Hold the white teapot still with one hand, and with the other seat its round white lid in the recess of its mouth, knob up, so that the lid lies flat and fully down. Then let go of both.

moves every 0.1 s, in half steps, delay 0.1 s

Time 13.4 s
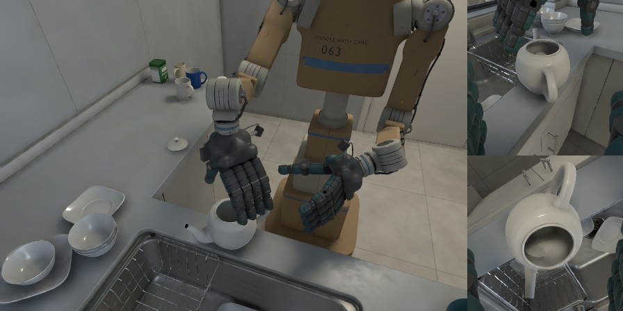C539 R491643387500598479562484423157t500398677i543598681m514598681r486598681l457598681e509605477 L537652391407531482481500598156t500597680i543407683m514407683r486407683l457407683e638652475

hold
R502498502
hold
R501496508t500508503i500497502m500497502r500497502l500497502
R491500529500498500500t500513503i500491503m500491503r500491503l500491503 L496500501
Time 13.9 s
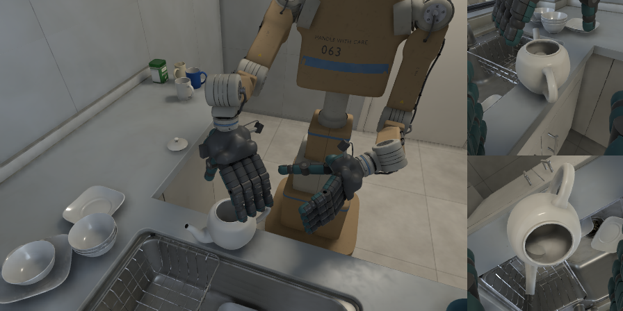C539 R491643387500598480562484423157t500398678i543599681m514599681r486599681l457599681e509605477 L537652391407531481481500598156t500597680i543407683m514407683r486407683l457407683e638652475

R476506555500494498500t500515502i500487503m500487503r500487503l500487503 L490502500
R461510578501490496500t500511500 L484502499
R452512595501488496500t500511499i500489500m500489500r500489500l500489500 L482502499
R446514604499484494500t500511500i500489500m500489500r500489500l500489500 L482504499
R445514610501480494500t500511500i500489500m500489500r500489500l500489500 L482506499
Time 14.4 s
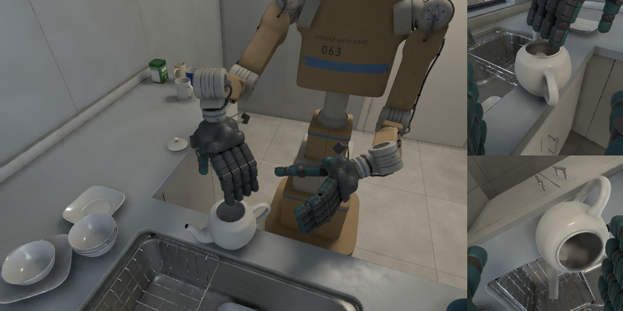C539 R481646405504598480568482428140t500417681i543582684m514582684r486582684l457582684e496617494 L533654390407531482481500598156t500597680i543407683m514407683r486407683l457407683e635651474

R443514610501476496500t500511500i500489500m500489500r500489500l500489500 L480506496500500500500
R445514610500474498500t500511500i500489500m500489500r500489500l500489500 L481506494
R445514610500472500500t500511500i500489500m500489500r500489500l500489500 L483506495
R445514610500468500500t500511500i500489500m500489500r500489500l500489500 L482506497500500500500
R445514610502466500500t500511500i500489500m500489500r500489500l500489500 L482504497
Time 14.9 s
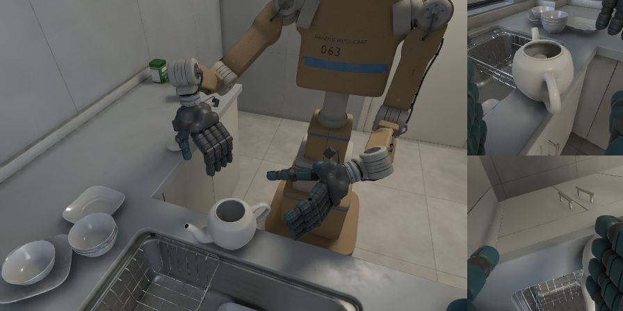C539 R465650434510597480583480447108t500431681i543565684m514565684r486565684l457565684e479621522 L527657389407531482481500598156t500597680i543407683m514407683r486407683l457407683e632648471

R446512608502466502500t500511500i500489500m500489500r500489500l500489500 L482504497
R446512608504466503500t500511500i500489500m500489500r500489500l500489500 L484504497500500500500
R446512608504464503500t500511500i500489500m500489500r500489500l500489500 L487504496
R446512606504464501500t500511500i500488500m500488500r500488500l500488500 L489504496
R449512602504468501500t500512500i500488500m500488500r500488500l500488500 L488502498
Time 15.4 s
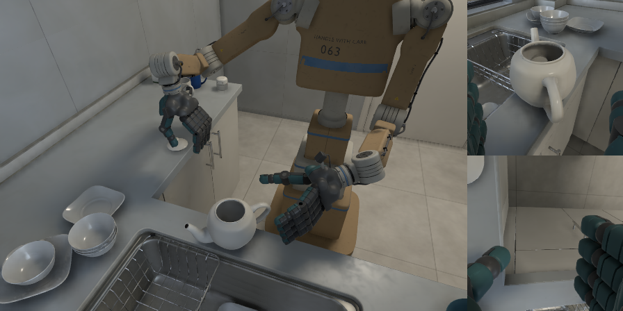C539 R449655463514598486596483478078t500446681i543549684m514549684r486549684l457549684e468613549 L522659387406531483482500598156t500597680i543407683m514407683r486407683l457407683e629646469

R452510595504472501500t500511500i500495500m500495500r500495500l500495500 L488502498
R456510585504476501500t500505500i500496500m500496500r500496500l500496500 L490502498
R464508573504482501500t500505500 L494502499500500500500
R470506562504486501500t500503499i500497499m500497499r500497499l500497499 L494500499
R477502549504490501500i500499500m500499500r500499500l500499500 L494500497
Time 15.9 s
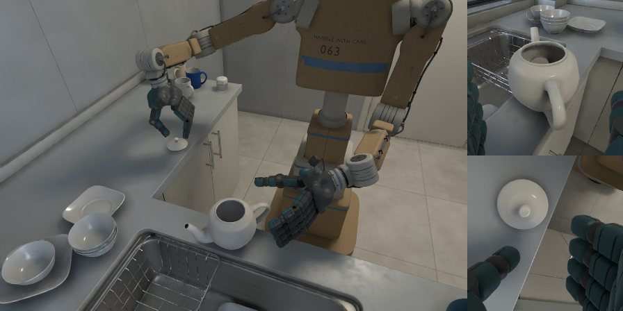C539 R436659486517598493599483500059t500456681i543540684m514540684r486540684l457540684e464603565 L518660386406531483482500598156t500597680i543407683m514407683r486407683l457407683e627644467

R485500538502494500500t500502500 L496498499
R494498521t500501500 L500498500
R501496508500498500500 L502496502
hold
hold
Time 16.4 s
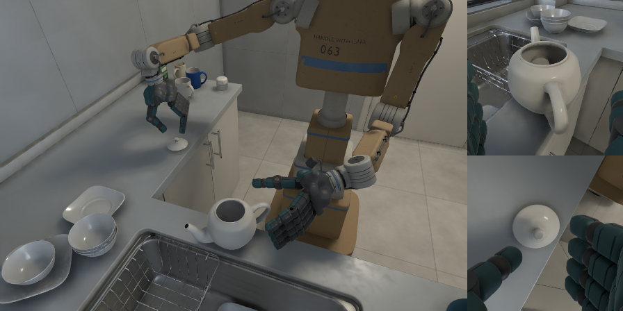C539 R432660493518598495598483505056t500458680i543539684m514539684r486539684l457539684e464601568 L517661386406531483482500598156t500597680i543407683m514407683r486407683l457407683e626644466

hold
hold
R502496502 L504496503
R500496502 L506496503
R502496502
L504496503
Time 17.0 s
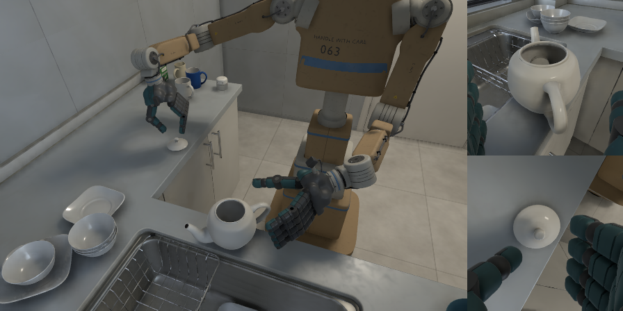C539 R432660493518598495598483505056t500458680i543539684m514539684r486539684l457539684e464601567 L517661386406531483482500598156t500597680i543407683m514407683r486407683l457407683e626644467

hold
hold
R503508505t500505500i500494500m500494500r500494500l500494500 L490504498
R503520505t500511500i500489500m500489500r500489500l500489500 L474512495
R502530502t500503499i500498499m500498499r500498499l500498499 L461518493
R502534502t500501500i500498500m500498500r500498500l500498500 L455520492
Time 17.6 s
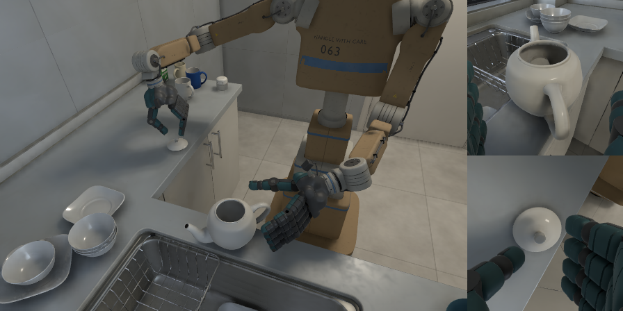C539 R432665493518598495598483505043t500463680i543532684m514532684r486532684l457532684e465604567 L512664385406530483482500598156t500597680i543407683m514407683r486407683l457407683e623640464

R504532503t500504500i500496500m500496500r500496500l500496500 L454516494500500500500
R503526505i500495500m500495500r500495500l500495500 L458512494
R504522503 L466508496
R504518503t500502500 L476506498
R504512501t500505498i500497499m500497499r500497499l500497499 L482502499
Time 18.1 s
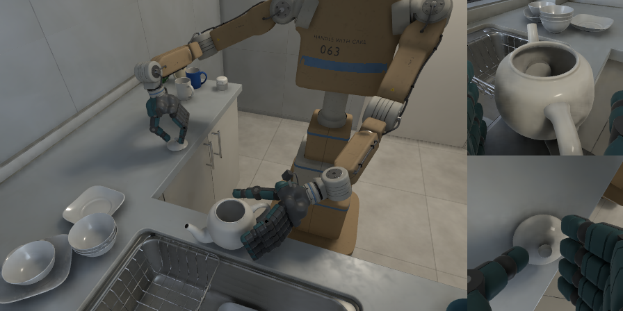C539 R432673493518598495598483505037t500467680i543529684m514529684r486529684l457529684e467609566 L500669382406530483482500598156t500597680i543407683m514407683r486407683l457407683e615630456

R504506501t500501500i500499500m500499500r500499500l500499500 L487498502
Rt500504500i500498500m500498500r500498500l500498500 L495496503
Rt500507498i500497499m500497499r500497499l500497499 L503494505
Rt500500501i500501500m500501500r500501500l500501500
hold
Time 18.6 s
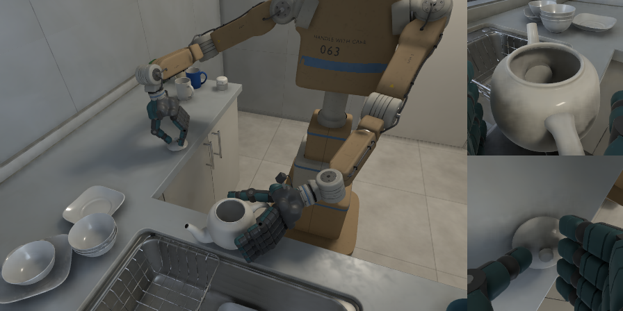C539 R432674493518598495598483505030t500471679i543526683m514526683r486526683l457526683e467610566 L498669382406530483482500598156t500597680i543407683m514407683r486407683l457407683e613627454

Rt500500502i500499501m500499501r500499501l500499501 Lt500497500i500503500m500503500r500503500l500503500
Rt500504500i500496500m500496500r500496500l500496500 Lt500491500i500509500m500509500r500509500l500509500
Rt500505500 Lt500488500i500512500m500512500r500512500l500512500
Rt500505500i500495500m500495500r500495500l500495500 Lt500489500i500511500m500511500r500511500l500511500
Rt500505500i500496500m500496500r500496500l500496500 Lt500490500i500511500m500511500r500511500l500511500
Rt500505500i500496500m500496500r500496500l500496500 Lt500490500i500511500m500511500r500511500l500511500
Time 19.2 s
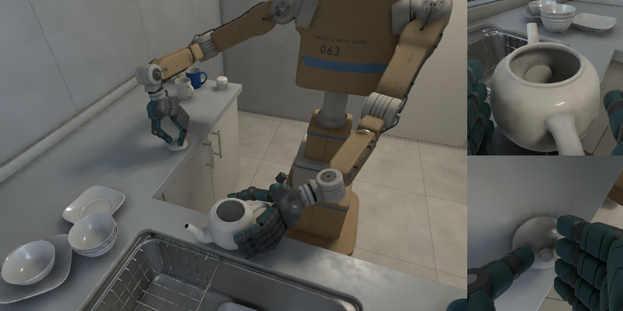C539 R432674493518598495598483505023t500474680i543522683m514522683r486522683l457522683e467610566 L498669382406530483482500598139t500584681i543420684m514420684r486420684l457420684e613627454

Rt500505500i500495500m500495500r500495500l500495500 Lt500490500i500511500m500511500r500511500l500511500
Rt500505500 Lt500501500i500499500m500499500r500499500l500499500
Rt500505500i500496500m500496500r500496500l500496500 Lt500496501i500499500m500499500r500498500l500499500
Rt500502500i500495500m500495500r500495500l500495500 Lt500490503i500501501m500500501r500500501l500501501
Rt500499500m500501500 Lt500488503i500503501m500503501r500503501l500503501
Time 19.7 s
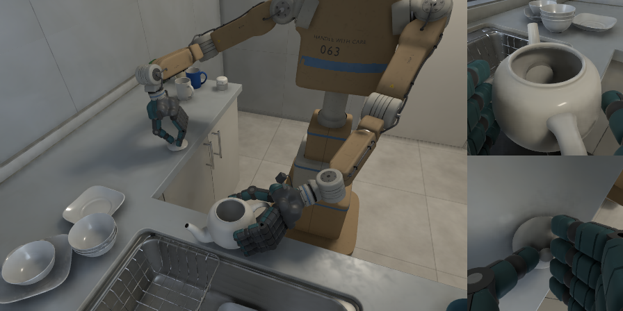C539 R432674493518598495598483505012t500479681i543516683m514516683r486516683l457516683e467610566 L498669382406530483482500598131t500581681i543425684m514425684r486425684l457425684e613627455

Ri500495500r500495500l500495500 Lt500488502i500505501m500505501r500505501l500505501
Ri500495500r500501500l500495500
Ri500495500r500501500l500495500 L506494503500500500500
Ri500494500l500494500
hold
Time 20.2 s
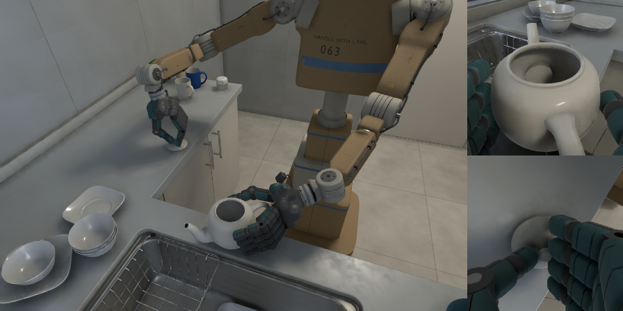C539 R432674493518598495598483505011t500477681i543514684m514514684r486514684l457514684e467610566 L498669382406531483482500598128t500579681i543425684m514425684r486425684l457425684e613627454

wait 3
Ri500494499l500494499
hold
hold
Ri500499499m500500499r500499499l500499499
Rt500505498i500497499m500497499r500497499l500497499
Rt500509497i500496499m500496499r500496499l500496499
Rt500512495i500495498m500495498r500495498l500495498
R504492503i500495498l500495498
R506474499497502504500t500511496
R510454492497502508500t500507498i500497499m500497499r500497499l500497499
R519436473494506509500
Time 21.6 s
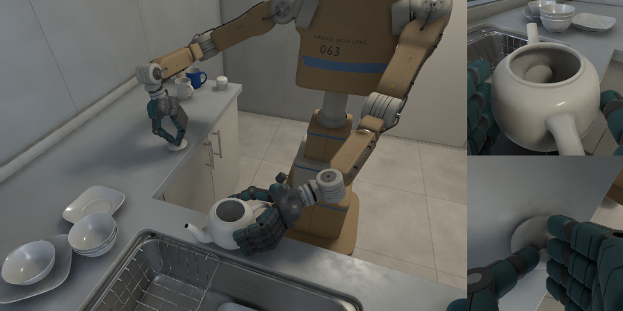C539 R432671492516599494599485504008t500479680i543513683m514513683r486513683l457513683e466607568 L498669382406531483482500598128t500579681i543425684m514425684r486425684l457425684e613627454

R531428451492512509500
R544434425490520508500t500509497i500496499m500496499r500496499l500496499
R552444406489528506500t500510496
R555454398487534504500t500511496i500495498m500495498r500495498l500495498
R556458396487538502500
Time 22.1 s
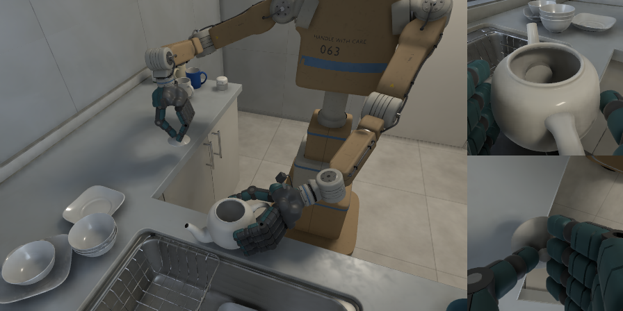C539 R442655473506598484599492487009t500479680i543513684m514513684r486513684l457513684e466608559 L498669382406531483482500598128t500580681i543425684m514425684r486425684l457425684e613627454

R556458396488542498500
R558458395487542496500
R558460395489544494500
R556458396491544492500
R556458394492542490500
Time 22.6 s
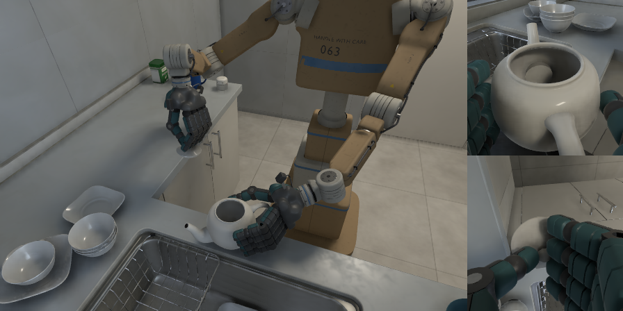C539 R457645444500596472585485450008t500479680i543513683m514513683r486513683l457512683e474619532 L498669382406531483482500598128t500580681i543425684m514425684r486425684l457425684e613627454

R556458394494540489500
R556462394498538489500
R556464392500534490500
R557472390502528490500
R554480392505520493500
